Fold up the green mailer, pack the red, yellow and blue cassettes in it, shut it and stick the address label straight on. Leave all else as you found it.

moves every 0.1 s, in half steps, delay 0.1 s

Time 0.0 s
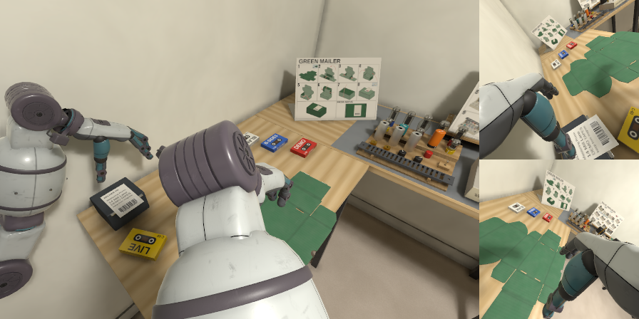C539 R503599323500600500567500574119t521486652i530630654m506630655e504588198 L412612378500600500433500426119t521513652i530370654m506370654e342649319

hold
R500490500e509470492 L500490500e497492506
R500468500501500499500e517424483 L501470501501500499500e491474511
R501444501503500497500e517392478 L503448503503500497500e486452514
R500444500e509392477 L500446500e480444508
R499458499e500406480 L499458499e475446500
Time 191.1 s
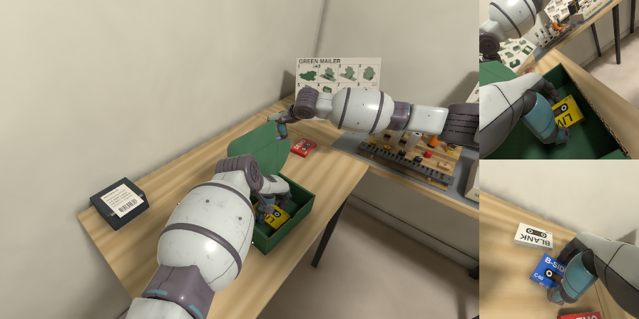C539 R533649460500600500452500588068t522511653i530600655m506599655e653586390 L517647363500600500427500432065t522485653i530399655m506400654e471580239

Rt500501500i500499500m500499500
Rt500508500i500497500m500496499
Rt501514499i500495499m500495499 Lt501489499i500506499m500504499
Rt501516499i500492499m500494499 Lt500496500i500502500m500502500
Lt500501500i500499500m500499500
Rt500515499i500490499m500493499
Lt500501500i500499500m500499500
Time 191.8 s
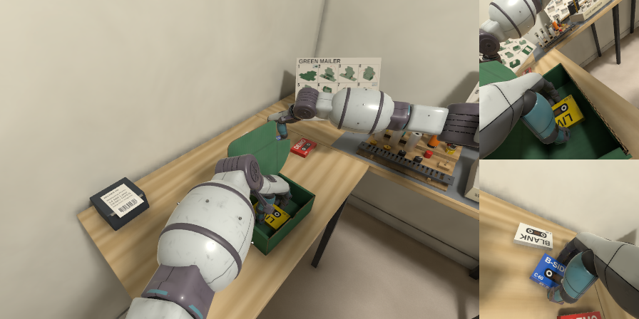C539 R533649460500600500452500588065t522513653i530599655m505598655e653586390 L517647363500600500427500432067t522486653i530398654m506399654e471580239

Li500499500m500499500
Lt500503500i500497500m500497500
Lt500507500i500494500m500493500
Lt500509500i500491500m500491500
Lt500508500i500492500m500492500
hold
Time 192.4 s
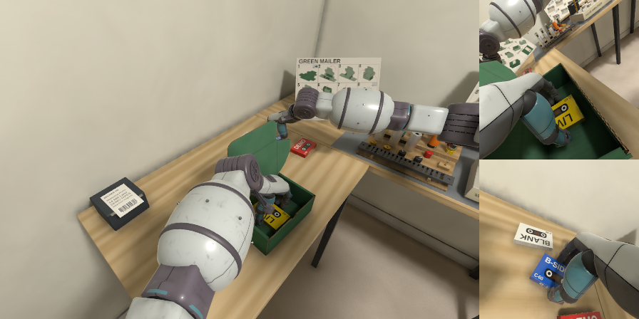C539 R533649460500600500452500588065t522513653i530598655m505598655e653586390 L517647363500600500427500432080t522493653i530392655m506392654e471580239

hold
R500494500
R500470500
R501442499 L500496500
R510424485500492500500 L500472500
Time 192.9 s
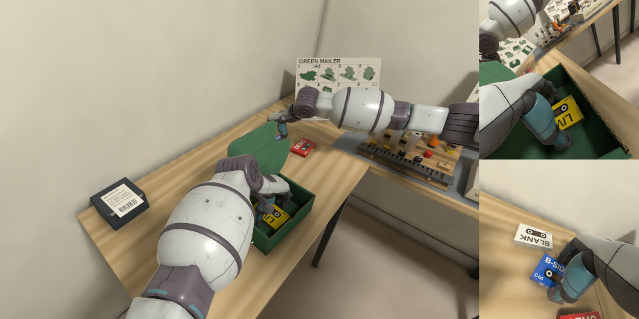C539 R533647460500600500452500588065t522513653i530598655m505598655e653585390 L517647363500600500427500432090t522498653i530387655m506387654e471580239

R521426468500484500500 L501444499e486470500
R534444449500474500500 L503422497e482460501
R546466435499466499500 L503416494e482458498
R550480428499462499500 L496416490
R547480428499460501500 L486420483
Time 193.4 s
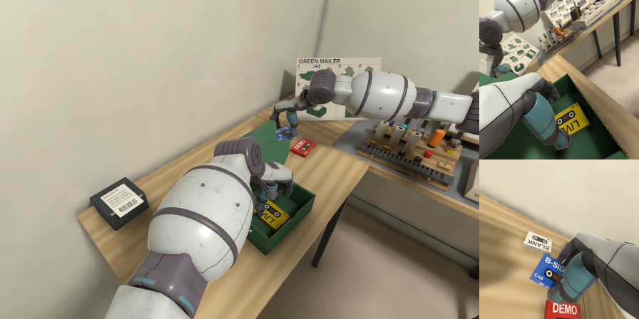C539 R540631450500600501438500579065t522513653i530598655m505598655e666578392 L518632362500600500427500432090t522498653i530387655m506387654e468573239

R547482428497460500500 L466440460
R549482430499462499500e574452495 L447460437e474474433
R547480428499462499500e571448495 L436474423e475476418
R547480425497460500500 L433478420500498500500
R544482425497460500500 L433484420
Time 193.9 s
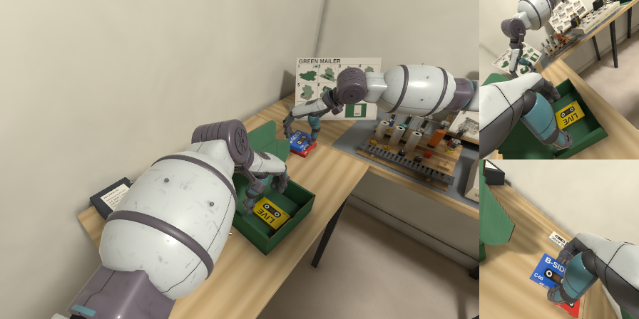C539 R552626432500600502415499553065t522513653i530598655m505598655e687567390 L508617351500600501427500432090t522498653i530387655m506387654e462565226

R539484425497462500500 L433484423
R527488422496462499500 L430482423497500500500e491478419
R518490418499462499500 L431482422e492474421
R506490415499462499500 L436484426e495476424
R498494415499460499500 L443486433
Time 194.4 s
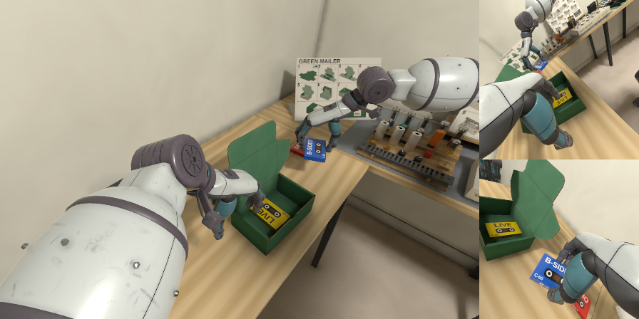C539 R560622412499600501402499521065t522513653i530598655m505598655e699557388 L490613330500600501428500431090t522498653i530387655m506387654e459560203

R482496422497460500500 L457486450
R468498428497462500500 L471492467
R452502435497462497500 L486500486
R441504440499462499500 L494500497
R434506444499462499500
